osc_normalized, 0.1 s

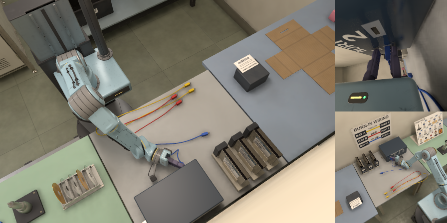R 716 171 910, 85 52 -6, -6 0 -100, 24. Base. Camera 944 3 1981, -40 22 -89, 54 84 -3

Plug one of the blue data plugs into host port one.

[-0.015, -0.014, -0.007, -0.001, 0.001, -0.013, 0.32, 0.000, 0.000, 0.000]
